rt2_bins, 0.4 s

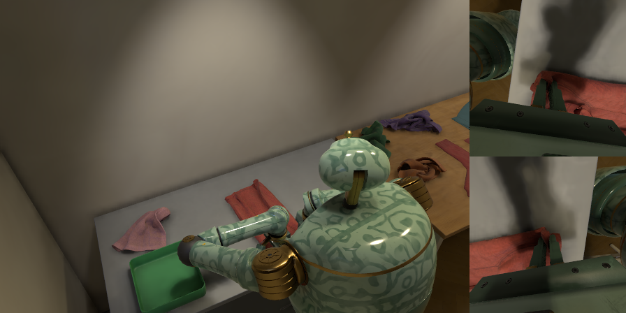R 308 -59 16, 0 7 -100, -100 0 0, 9. L 315 67 16, 1 -7 -100, 100 0 1, 8. Base. Camera -318 541 1152, 68 -35 -64, -50 -87 -6

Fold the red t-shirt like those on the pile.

0 128 127 139 128 128 128 235 128 128 139 128 128 128 236 128 128 128
